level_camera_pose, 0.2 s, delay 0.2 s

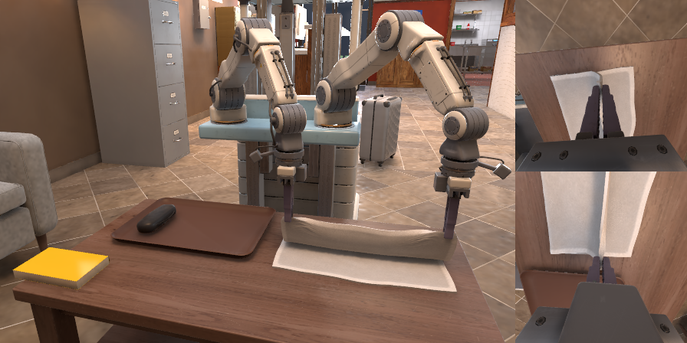R 70 397 853, 0 100 0, -28 0 -96, 4. L 419 397 754, 0 100 0, -28 0 -96, 4. Camera 500, -1 31 95, 100 2 0
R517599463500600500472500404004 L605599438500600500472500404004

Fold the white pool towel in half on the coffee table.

R517603460500600500472500404000 L604602435500600500472500404000
